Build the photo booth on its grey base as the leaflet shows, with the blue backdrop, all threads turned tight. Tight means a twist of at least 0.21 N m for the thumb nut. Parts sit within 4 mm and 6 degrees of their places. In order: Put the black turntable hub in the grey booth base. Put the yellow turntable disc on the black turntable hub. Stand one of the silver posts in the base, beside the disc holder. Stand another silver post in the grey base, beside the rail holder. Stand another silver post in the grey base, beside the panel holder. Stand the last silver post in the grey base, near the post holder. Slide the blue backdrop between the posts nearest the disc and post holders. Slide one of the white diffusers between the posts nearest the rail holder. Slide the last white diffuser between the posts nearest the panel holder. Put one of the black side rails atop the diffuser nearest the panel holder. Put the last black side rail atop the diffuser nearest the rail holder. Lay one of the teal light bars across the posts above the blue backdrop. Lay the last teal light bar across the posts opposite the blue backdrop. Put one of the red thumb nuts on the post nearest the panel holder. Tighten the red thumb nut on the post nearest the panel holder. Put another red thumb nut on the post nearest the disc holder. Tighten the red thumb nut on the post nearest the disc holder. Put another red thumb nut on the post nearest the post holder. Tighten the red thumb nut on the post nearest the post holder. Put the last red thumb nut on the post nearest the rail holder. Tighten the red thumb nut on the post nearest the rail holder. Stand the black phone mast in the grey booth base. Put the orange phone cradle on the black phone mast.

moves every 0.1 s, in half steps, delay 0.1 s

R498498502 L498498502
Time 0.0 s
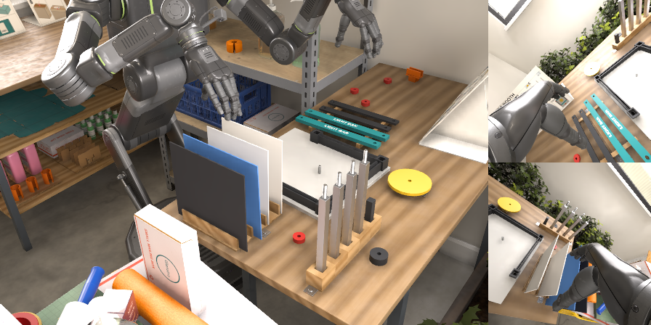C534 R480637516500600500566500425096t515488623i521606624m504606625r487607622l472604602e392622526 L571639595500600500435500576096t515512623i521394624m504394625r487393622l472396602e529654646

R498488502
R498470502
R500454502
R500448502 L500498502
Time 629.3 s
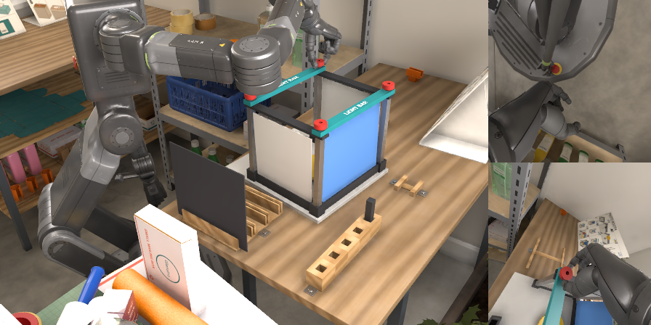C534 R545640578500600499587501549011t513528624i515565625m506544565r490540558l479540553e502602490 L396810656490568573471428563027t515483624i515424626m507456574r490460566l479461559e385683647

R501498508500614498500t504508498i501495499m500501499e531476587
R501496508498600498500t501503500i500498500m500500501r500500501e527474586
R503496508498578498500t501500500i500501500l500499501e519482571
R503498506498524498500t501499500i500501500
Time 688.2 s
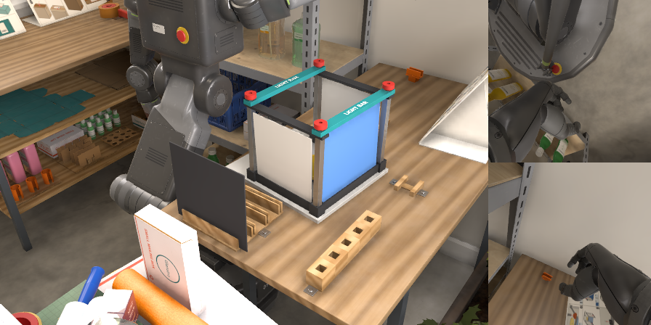C534 R623618678502600501575498566023t515520624i516573626m506543574r490540566l478539560e578576584 L406810683454568557443428539027t515483624i515424626m507456574r490460566l479461559e402683669

hold
hold
hold
hold
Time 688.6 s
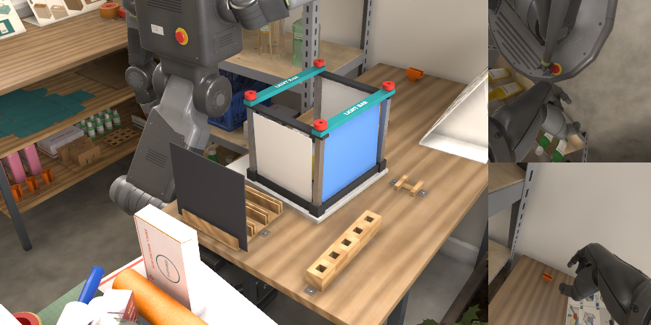C534 R623617677502600502575497567023t515520624i516573626m506543574r490540566l478539560e579576586 L406810683454568558442428539027t515483624i515424626m507456574r490460566l479461559e402683669

hold
hold
hold
R508522503
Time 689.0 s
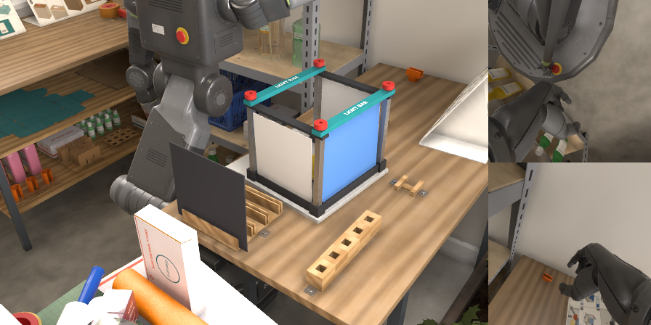C534 R623618677502600502575498567023t515520624i516573626m506543574r490540566l478539560e579576586 L406810683454568557442428539027t515483624i515424626m507456574r490460566l479461559e402683670

R517550506
R529580508
R535592511
R539600511e509536523
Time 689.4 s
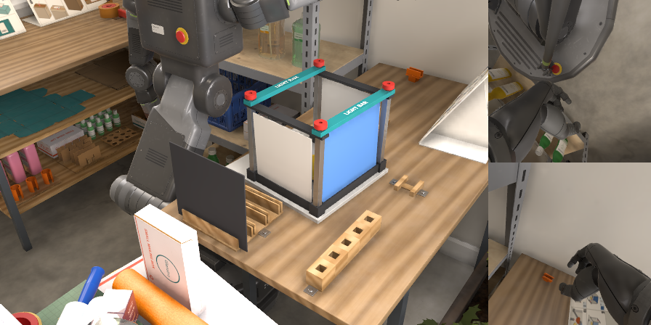C534 R627629678502600501575498567023t515520624i516573626m506543574r490540566l478539560e580580587 L406810683454568557442428539027t515483624i515424626m507456574r490460566l479461559e402683670

R539604511500500502500e508536531
R539604511
R537602511498502500500
R539602511
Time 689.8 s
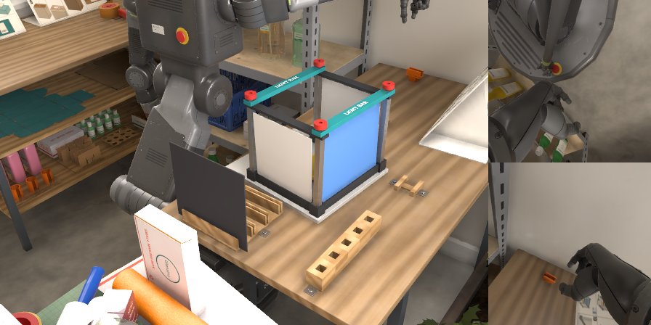C534 R635649680500600501575499567023t515520624i516573626m506543574r490540566l478539560e582588593 L406810683454568557442428539027t515483624i515424626m507456574r490460566l479461559e402683670

R539602511
R539602511500500500500
R537600509
R531592508
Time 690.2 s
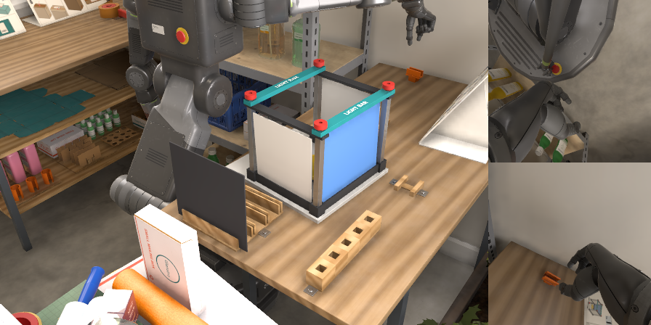C534 R643670682500600500575500566023t515520624i516573626m506543574r490540566l478539560e582600602 L406810683454568557442428539027t515483624i515424626m507456574r490460566l479461559e402683670

R525580507
R515564506
R508546503e490532531
R502524502
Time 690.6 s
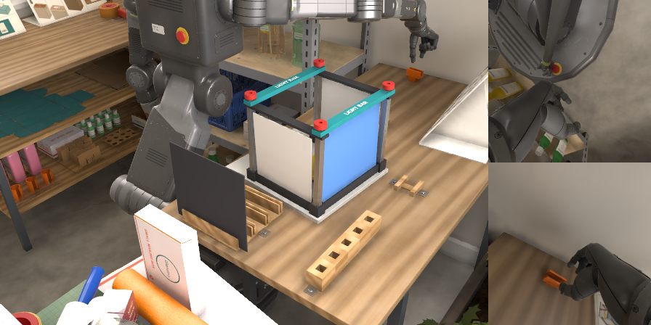C534 R647685683500600500575500566023t515520624i516573626m506543574r490540566l478539560e579613611 L406810683454568557442428539027t515483624i515424626m507456574r490460566l479461559e402683669

hold
hold
hold
hold
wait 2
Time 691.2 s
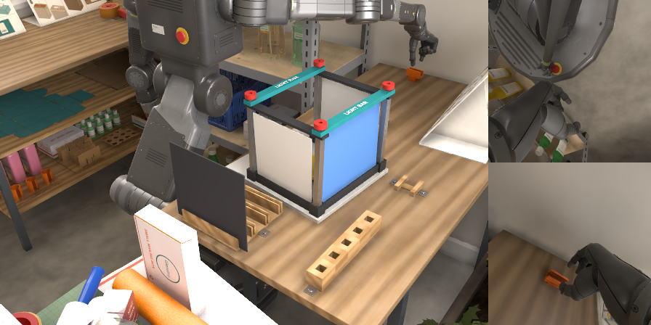C534 R647688683500600500575500566023t515520624i516573626m506543574r490540566l478539560e578614613 L406810683454568557442428539027t515483624i515424626m507456574r490460566l479461559e402683670

R498496498
hold
hold
hold
R498512502
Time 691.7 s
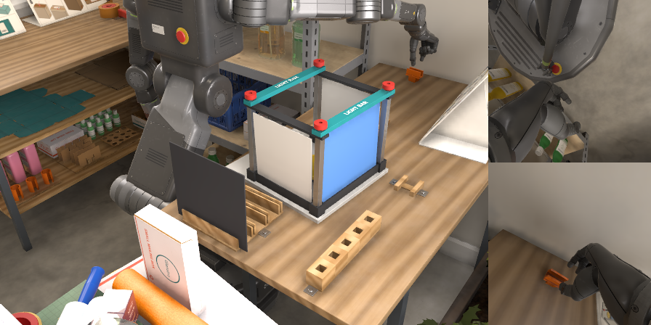C534 R648687683500600500575500566023t515520624i516573626m506543574r490540566l478539560e579614613 L406810683454568557442428539027t515483624i515424626m507456574r490460566l479461559e402683670

R498526502
R496536501
R498534502500500502500t500503500i500497500
R498532502t500506500i500494500
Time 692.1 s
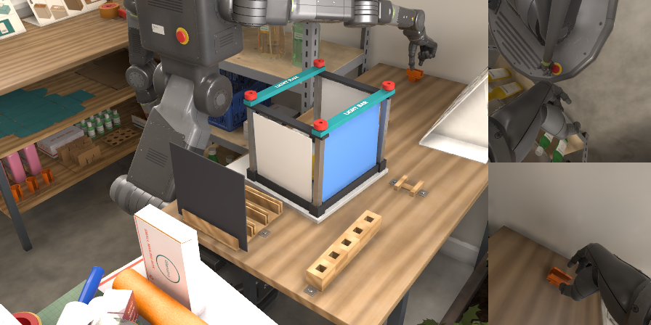C534 R647693683500600500575500566023t515520624i516573626m506543574r490540566l478539560e578617614 L406810683454568557442428539027t515483624i515424626m507456574r490460566l479461559e402683670

R496530501
R498518500t500504500i500494500
Rt500504500i500494500
Rt500504500i500494500
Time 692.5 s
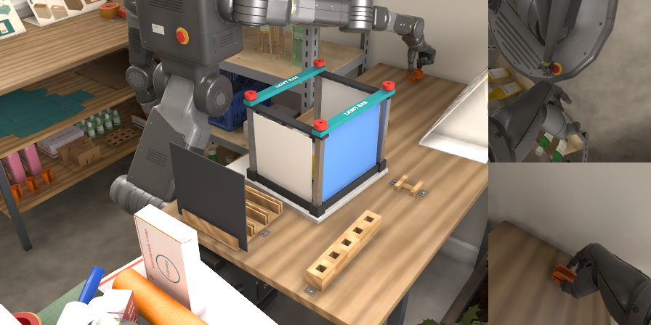C534 R647698683499600500575501566013t515526624i516566626m506543574r490540566l478539560e575622617 L406810683454568557442428539027t515483624i515424626m507456574r490460566l479461559e402683670

Rt500504500i500494500
Rt499500500i500497499
Rt501510497i502488496m500500499r500500499l501500499
Rt502521493i504479492m500500497r500500497l501500497
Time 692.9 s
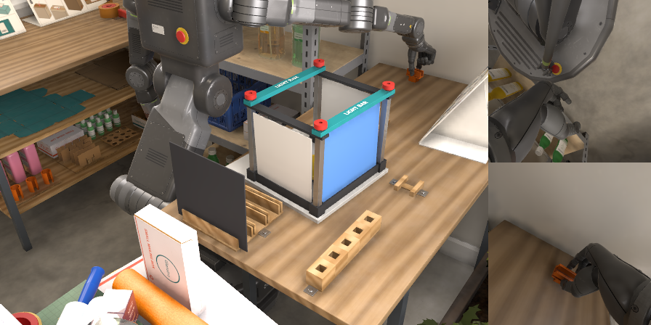C534 R647698683499600500575500566010t515528625i516562626m506544574r490540566l478539560e575622618 L406810683454568557442428539027t515483624i515424626m507456574r490460566l479461559e402683670

Rt503529489i505474488
Ri504474488m500500497r500500497l501500497
Ri504473488m500500497r500500497l501500498
Rm500500497l500500498
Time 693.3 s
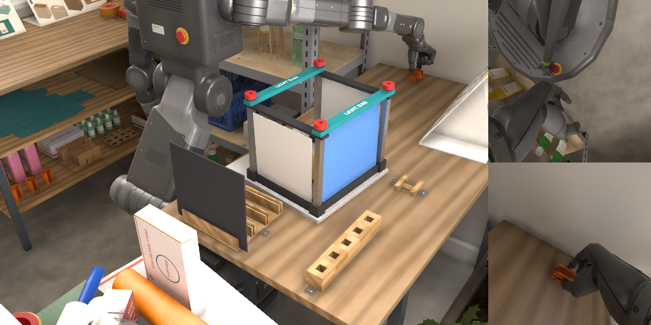C534 R647698683499600500575500566007t515530624i515560625m506544571r490540562l479539556e575622618 L406810683454568557442428539027t515483624i515424626m507456574r490460566l479461559e402683670

Rt503528489m500500497r500500497l500500498
hold
R498484502m500500497r500501497l500501498
R498462500
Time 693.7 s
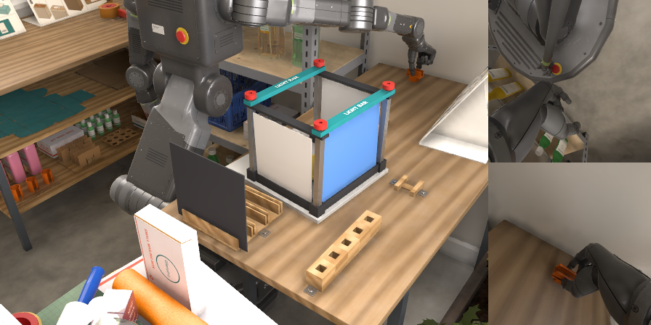C534 R647698683499600500575501566007t515530624i516561625m507544567r490540559l479539554e575622617 L406810683454568557442428539027t515483624i515424626m507456574r490460566l479461559e402683670

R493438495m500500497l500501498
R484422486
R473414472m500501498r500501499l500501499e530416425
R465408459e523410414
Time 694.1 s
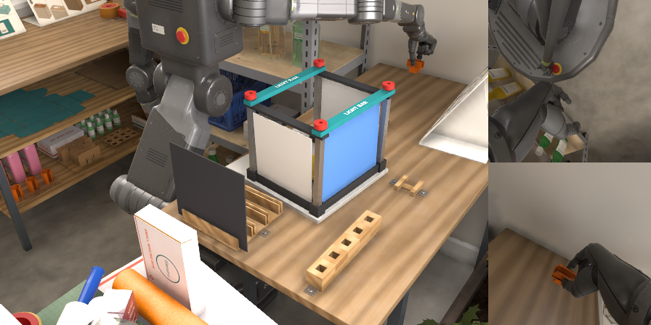C534 R645686681500600500575500566007t515530624i516561625m507544564r490541557l478541552e580614610 L406810683454568557442428539027t515483624i515424626m507456574r490460566l479461559e402683670

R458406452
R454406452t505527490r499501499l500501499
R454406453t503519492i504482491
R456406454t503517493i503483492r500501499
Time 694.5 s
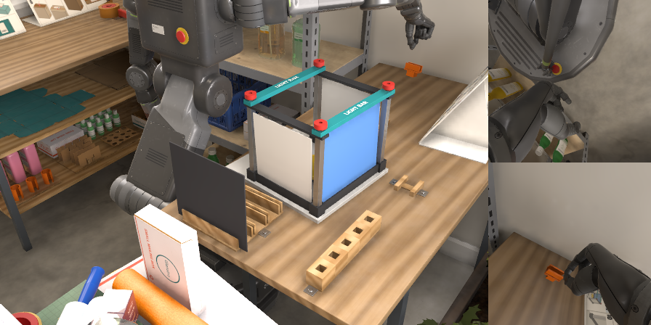C534 R637668672500600500575500566000t515541621i518550622m507545563r490542556l478542551e583598592 L406810683454568558442428539027t515483624i515424626m507456574r490460566l479461559e403683669

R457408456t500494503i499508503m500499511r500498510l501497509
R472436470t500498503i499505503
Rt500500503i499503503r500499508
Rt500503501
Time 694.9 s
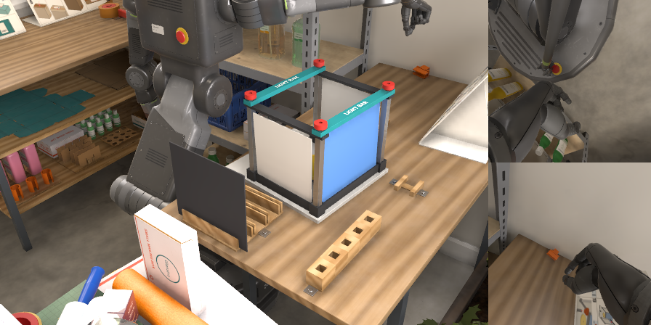C534 R630653664500600500575500566000t515538624i516555625m507544573r490540565l479539559e581591577 L406810683454568558442428539027t515483624i515424626m507456574r490460566l479461559e403683669

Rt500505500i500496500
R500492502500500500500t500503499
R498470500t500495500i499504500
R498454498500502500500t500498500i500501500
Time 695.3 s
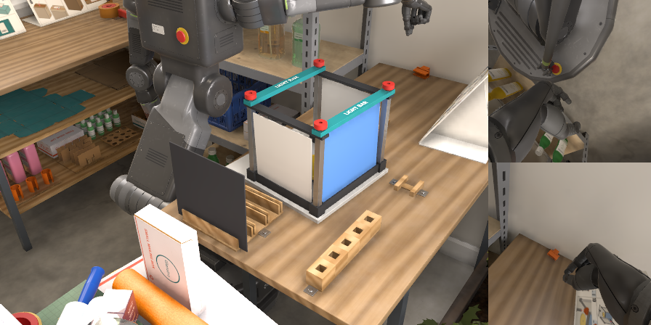C534 R631653664500600500575500566000t515540625i516553626m507544574r490540566l479539560e581591577 L406810683454568557442428539027t515483624i515424626m507456574r490460566l479461559e402683669

R499456492500508500500t500493500i499508500
R502478482500516500500t500489500i498515500
R504510472500526500500t500484500i498521500
R505538464498534500500t500482500i499519499
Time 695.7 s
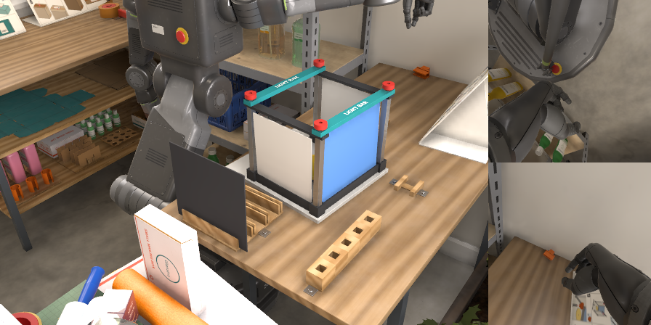C534 R631646662500600501580500560008t515530625i515563626m507544574r490540566l479539560e581589575 L406810683454568557442428539027t515483624i515424626m507456574r490460566l479461559e402683669

R505554460498538500500t500482500i500517499
R506558458500538500500t500482500i500516500
R506558458500538500500t500486500i500513500e499510490
R506558458498538500500
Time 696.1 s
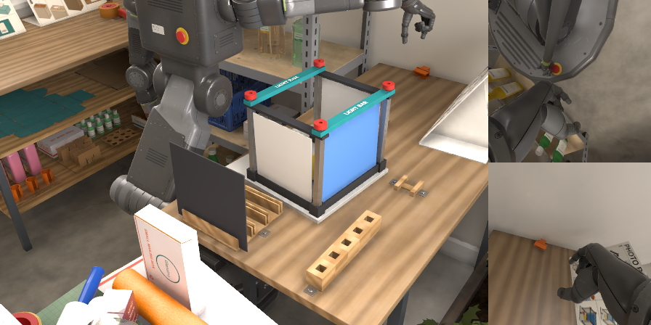C534 R632657653500600501592500538042t514508625i515586626m507544574r490540566l479539560e580592572 L406810683454568557442428539027t515483624i515424626m507456574r490460566l479461559e402683669

R505554460498536500500
R505556460500536500500
R506558458500538500500
R506558458500538500500
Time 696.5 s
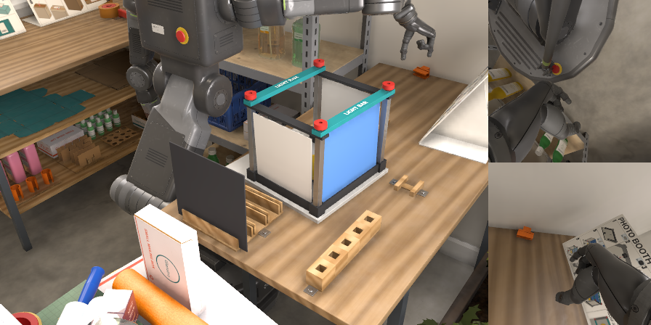C534 R634668645500600501599500514050t515502625i515591625m507544574r490540566l479539560e581595571 L406810683454568557442428539027t515483624i515424626m507456574r490460566l479461559e403683669

R506556458498538500500e502528502
R505554460498536500500
R505550462500534500500
R504544468500528500500
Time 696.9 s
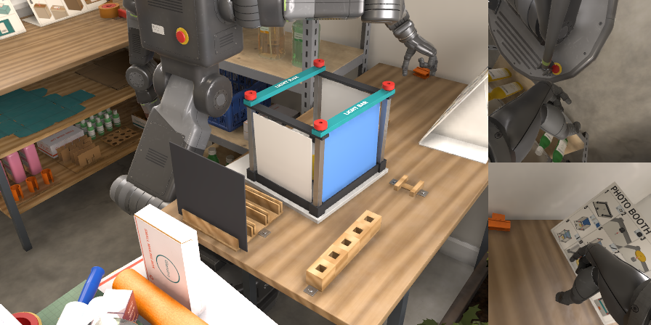C534 R635680636500600500599500488050t515502625i515591625m507544574r490540566l479539560e581600572 L406810683454568558442428539027t515483624i515424626m507456574r490460566l479461559e403683669

R503532476500522500500
R502522486498516500500
R499510494
hold
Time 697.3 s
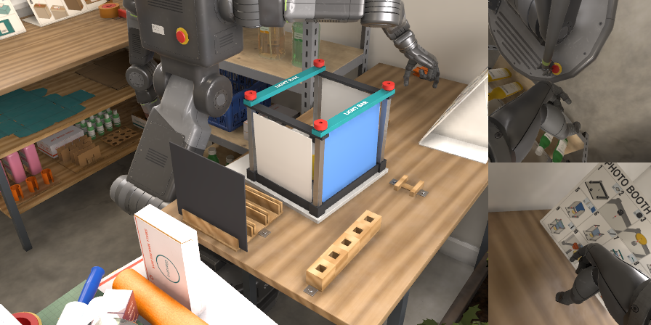C534 R635686632500600500597500474050t515502625i515591625m507544574r490540566l479539560e581603573 L406810683454568558442428539027t515483624i515424626m507456574r490460566l479461559e402683670

hold
hold
B500500502
B502500513
B504500531
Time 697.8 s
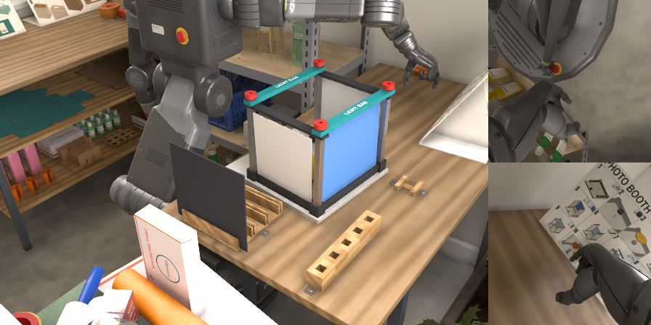C534 R635686632500600500597500474050t515502625i515591625m507544574r490540566l479539560e581603573 L406810683454568557442428538027t515483624i515424626m507456574r490460566l479461559e402683669

B506499548
B508499559
B508499562
B508500557
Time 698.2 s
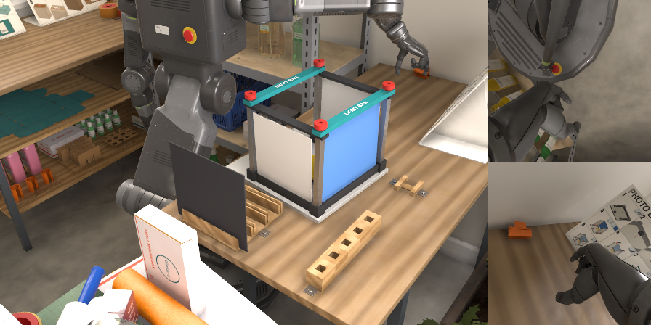C534 R634686660500600500599500489050t515502625i515591625m507544574r490540566l479539560e588603591 L400810677446568550437428530027t515483624i515424626m507456574r490460566l479461559e399683664

B506500544
B504500527
hold
hold
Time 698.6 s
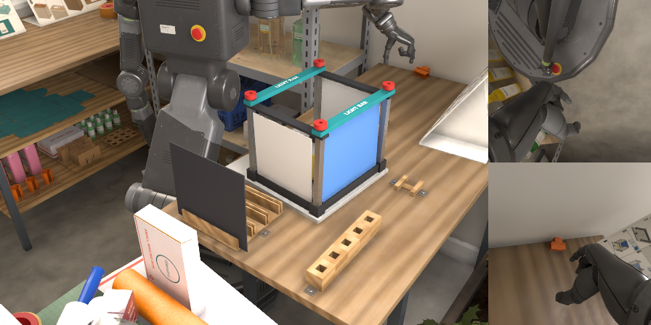C534 R630686682500600499600500500050t515502625i515591625m507544574r490540566l479539560e593603611 L395810672441568544434428523027t515483624i515424626m507456574r490460566l479461559e395683658

R500498498
hold
hold
hold
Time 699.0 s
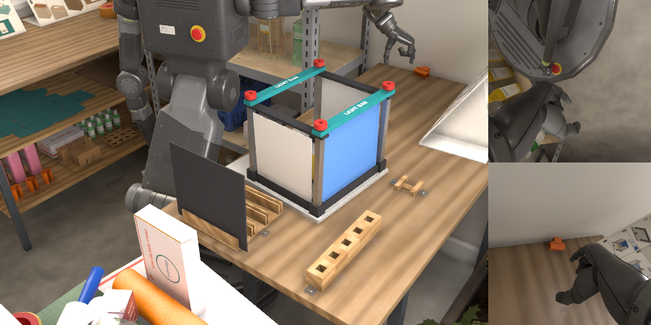C534 R630686680500600500600500500050t515502625i515591625m507544574r490540566l479539560e593603611 L395810672441568544434428523027t515483624i515424626m507456574r490460566l479461559e395683658

R503498510506508501500
R508498517510516499500
R511498526516526498500
R512500530521530497500
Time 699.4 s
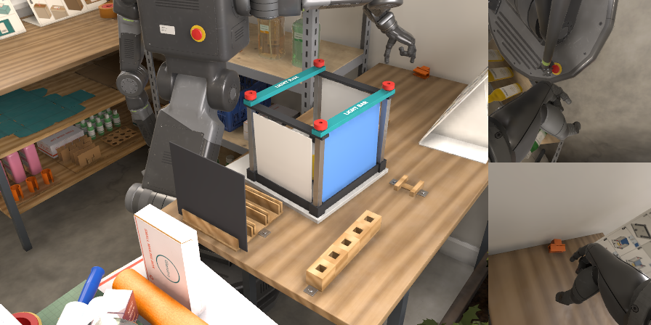C534 R631686683500600504600500493050t515502625i515591625m507544574r490540566l479539560e593603612 L395810672441568544434428523027t515483624i515424626m507456574r490460566l479461559e395683658

R514500530523532495500
R515498526521534495500
R513498522521534493500
R513498520521534493500
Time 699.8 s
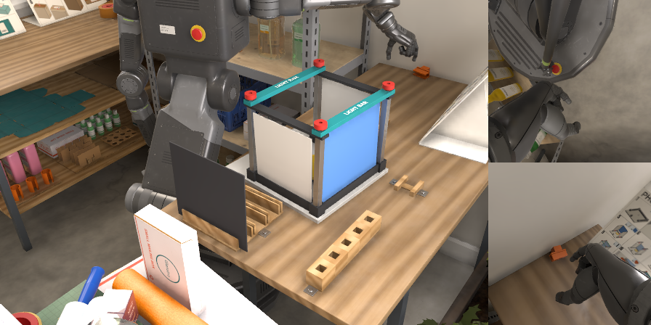C534 R635686688506598518595500470050t515502625i515591625m507544574r490540566l479539560e592605617 L395810672441568544434428523027t515483624i515424626m507456574r490460566l479461559e395683658

R516500518521534491500
R520500519521534491500e494506529
R524500515520532488500
R529498512518532486500
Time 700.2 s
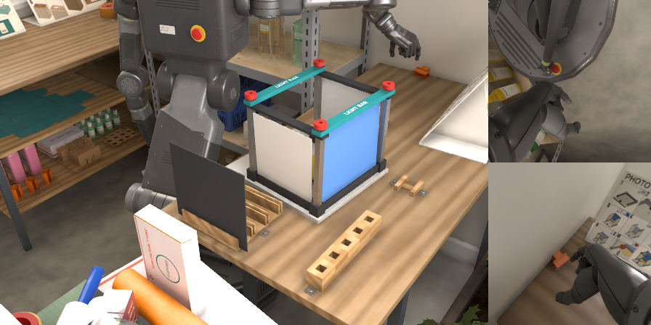C534 R639686692517594530586501449050t515502625i515591625m507544574r490540566l479539560e591607621 L395810672441568544434428523027t515483624i515424626m507456574r490460566l479461559e395683658

R530500500518534486500
R531500492518534486500
R530500488516534484500
R530502486515532482500
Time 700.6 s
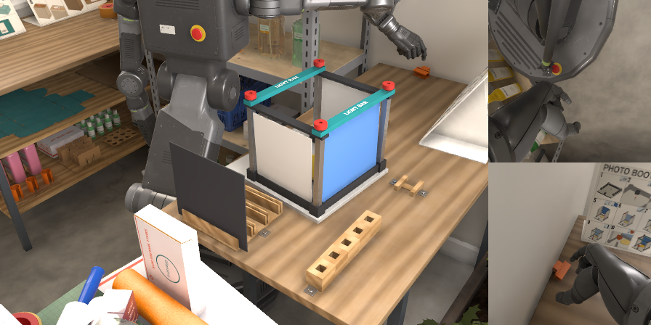C534 R646686692534587535572500431050t515502625i515591625m507544574r490540566l479539560e590610626 L395810672441568544434428523027t515483624i515424626m507456574r490460566l479461559e396683658

R526504487514530484500
R519508490512528485500
R513520494508518489500
R511528495503508494500
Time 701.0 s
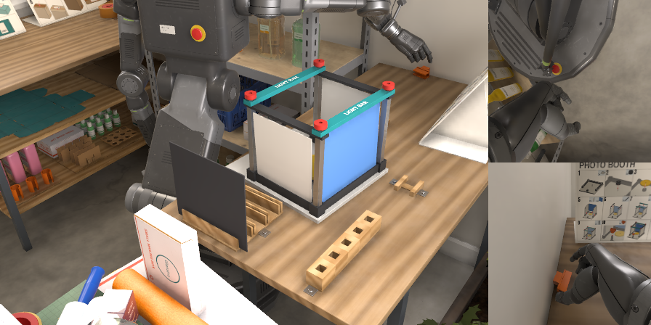C534 R652687690550580535557501418050t515502625i515591625m507544574r490540566l479539560e589614629 L395810672441568544434428523027t515483624i515424626m507456574r490460566l479461559e396683658

R506522497
hold
hold
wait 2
R504510503
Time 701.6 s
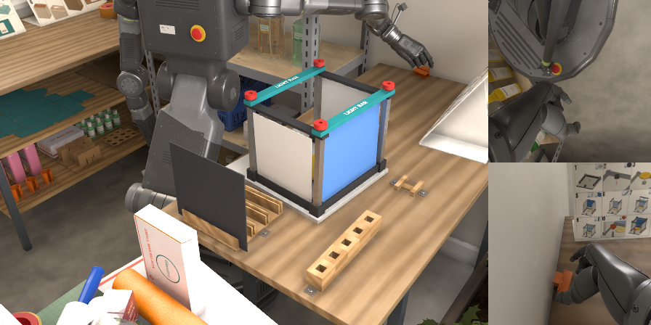C534 R653691689551579534555500417050t515502625i515591625m507544574r490540566l479539560e588617631 L395810672441568544434428523027t515483624i515424626m507456574r490460566l479461559e396683658

R509524505
R509534507e486520526
R509532507498498500500
R505526507
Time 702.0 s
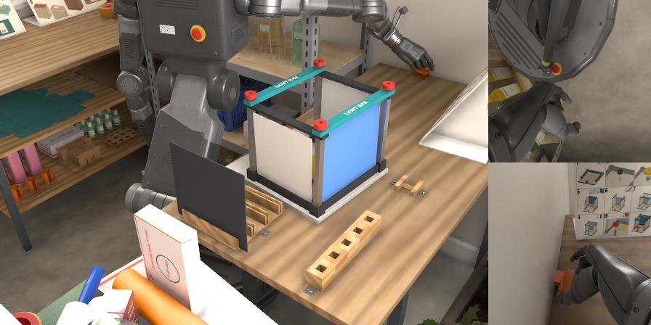C534 R654695689551579534555500417050t515502625i515591625m507544574r490540566l479539560e586620634 L395810672441568544434428523027t515483624i515424626m507456574r490460566l479461559e396683658

R501524504t500501500i500498500
R500522502t500503500i500496500
R500520500i500496500
R498512500t500503500i500495500
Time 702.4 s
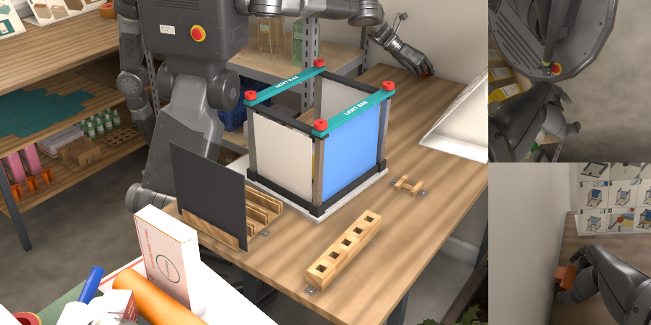C534 R655701690551579534556500417048t514503625i515589625m507544574r490540566l479539560e584623638 L395810672441568544434428523027t515483624i515424626m507456574r490460566l479461559e395683658

Rt500503500i500495500
Rt500503500i500495500
R498498502t500503500i500495500
Rt500503500i500495500
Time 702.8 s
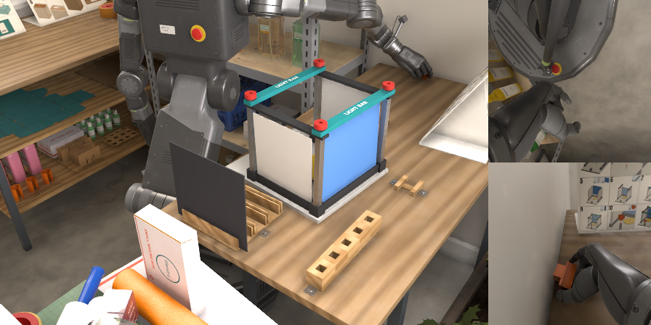C534 R655703690551579534556500417041t515507625i515583625m507544574r490540566l479539560e583625638 L395810672441568544434428523027t515483624i515424626m507456574r490460566l479461559e395683658

Rt500503500i500495500
Rt500503500i500495500
Rt500503500i500495500
Rt500504500i500494500
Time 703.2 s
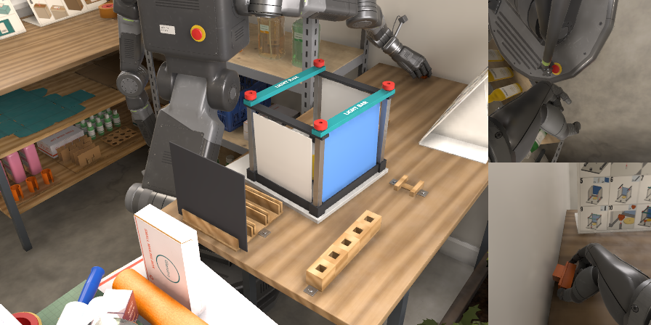C534 R655703690551579534556500417035t514510625i515577625m507544574r490540566l479539560e583625638 L395810672441568544434428523027t515483624i515424626m507456574r490460566l479461559e395683658

Rt501503500
Rt501511499i501488498m500500498r500500498l500500498
Rt502519497i503482495m500500497r500500497l501500497
Rt501521497i503481495m500500497r500500497
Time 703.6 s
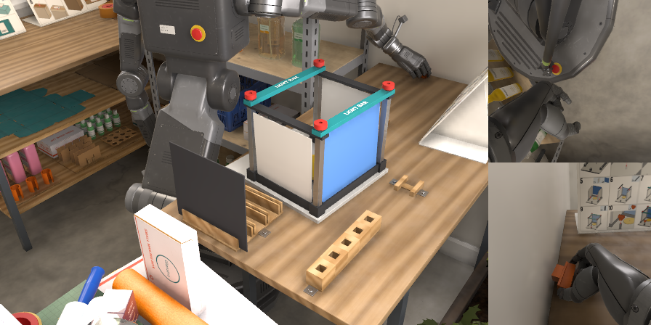C534 R655703690551579534556499417032t515512625i515573625m507544573r490540565l479539559e583625638 L395810672441568544434428523027t515483624i515424626m507456574r490460566l479461559e395683658

Rt501523496i503480495m500500497r500500497l501501497
Rm500500497r500500497
R494492497m500500497r500500497l500500498
R487480492t502521497m500500497r500500497l500500498
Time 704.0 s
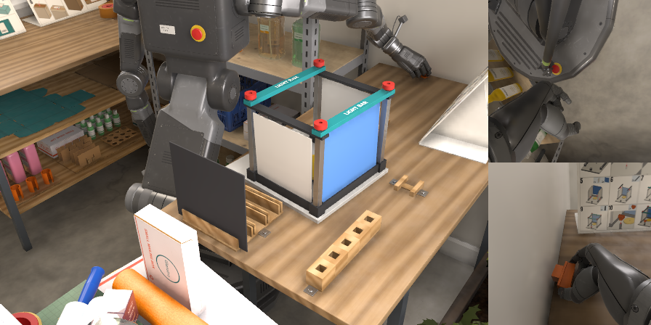C534 R655703690551579534556500417030t514513624i516572625m507544569r490540561l479540555e583625638 L395810672441568544434428523027t515483624i515424626m507456574r490460566l479461559e395683658

R480464485
R472452480m500500497r500501497l500501498
R469446476
R469442476t503521497m500500497l500501498
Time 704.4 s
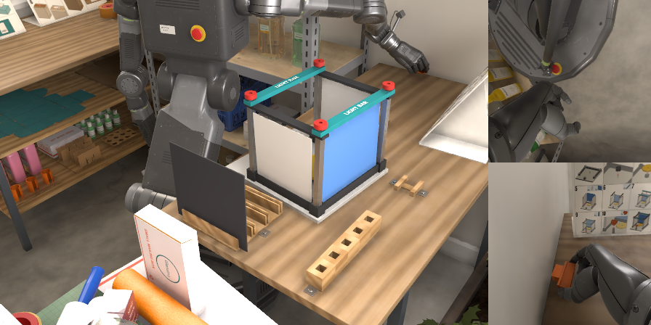C534 R651696687551579534556499417030t514513624i516572625m507544565r490541558l479540553e587619632 L395810672441568544434428523027t515483624i515424626m507456574r490460566l479461559e395683658

R471444478
R476452483m500501498r500501499l500501499
R483468490
hold
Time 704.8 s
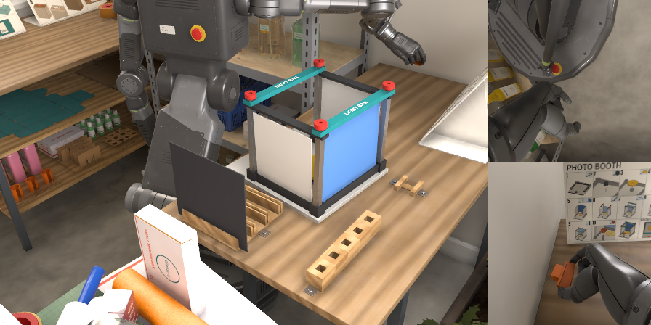C534 R646686683551579534556500417030t515513624i516572625m507545563r490542556l478542551e591613622 L395810672441568544434428523027t515483624i515424626m507456574r490460566l479461559e395683658

R496496501r499501499
hold
hold
hold
R492486503500490500500
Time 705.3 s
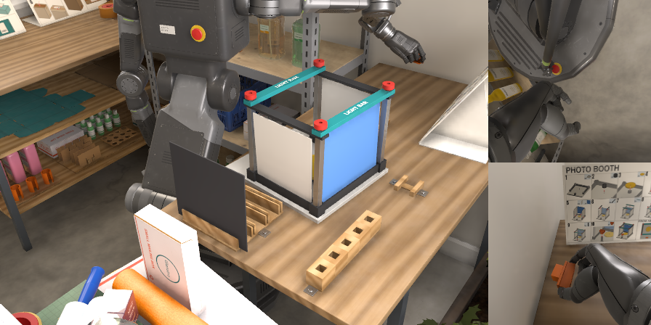C534 R645685682551579534556500417030t515513624i516572625m507545562r490542556l478542551e591612621 L395810672441568544434428523027t515483624i515424626m507456574r490460566l479461559e395683658

R485474504500480500500
R477460505500470500500
R473454506500464500500
R471448508500460498500
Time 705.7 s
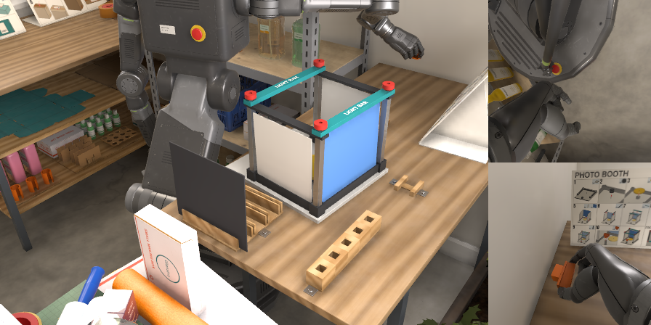C534 R642680683545579541568500426030t515513624i516572625m507545562r490542556l478542551e592609616 L395810672441568544434428523027t515483624i515424626m507456574r490460566l479461559e395683658

R471448508500460498500
R470448510500460500500
R470448510500460500500
R470448510500460500500
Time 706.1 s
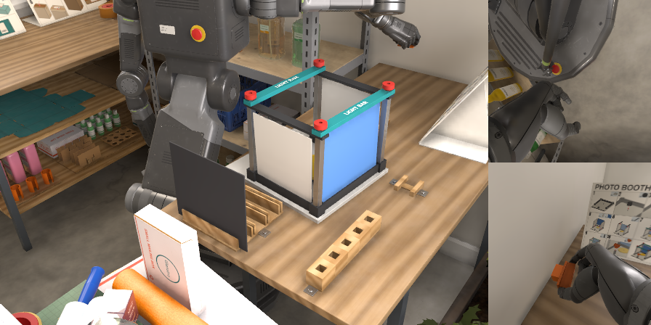C534 R636670685533579552585499447030t515513624i516572625m507545562r490542556l478542551e593605603 L395810672441568544434428523027t515483624i515424626m507456574r490460566l479461559e395683658

R470448510500460500500
R470448510500460500500
R470450510500460500500
R472450510502460500500
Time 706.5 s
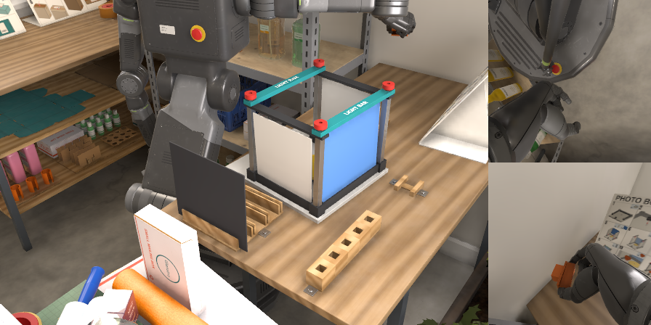C534 R630660687518579559596499472030t515513624i516572625m507545562r490542556l478542551e592603592 L395810672441568544434428523027t515483624i515424626m507456574r490460566l479461559e395683658

R472450512500460500500
R472450512500460500500
R472448512500460500500
R472448512500460500500
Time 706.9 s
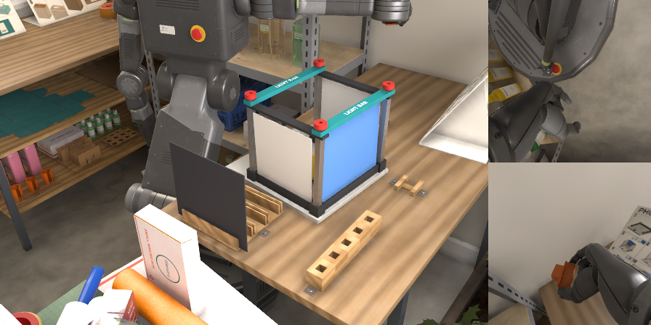C534 R623650689501579561600499500030t515513624i516572625m507545562r490542556l478542551e590602583 L395810672441568544434428523027t515483624i515424626m507456574r490460566l479461559e395683658

R470450512500460500500
R470450514500460500500
R472448514500458500500
R472448514500458500500
